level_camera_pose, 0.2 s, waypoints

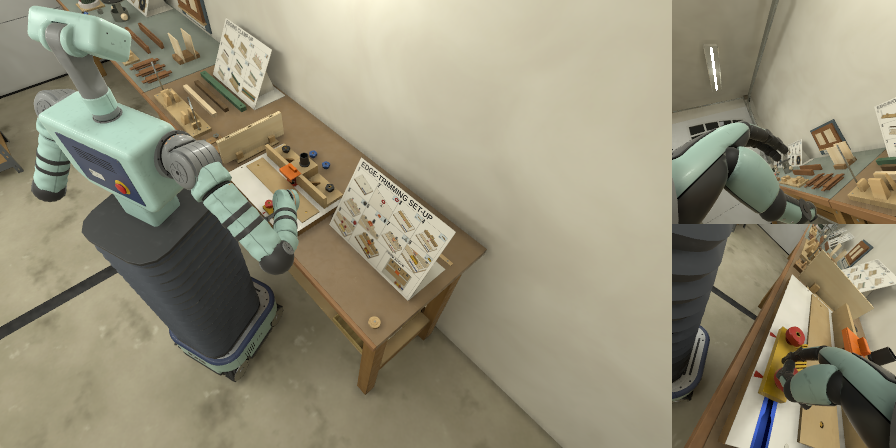R -200 1113 859, 5 99 -13, -35 14 93, 0, tips 28 66 79, 26 92 102, 4 33 54. L -985 930 1305, 25 61 75, 26 71 -66, 60, tips 12 -3 104, 18 -76 105, 4 -76 105. Base. Camera 1182, 0 80 61, 100 0 0
R450778465505599487465514593000t500500500i500500500m500500500 L254732576525561575526571434060t500500500i500500500m500500500 B500500500

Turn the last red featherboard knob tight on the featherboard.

R455778468505599487465514593000i498502499 L254732576525561575526571434061m500499500
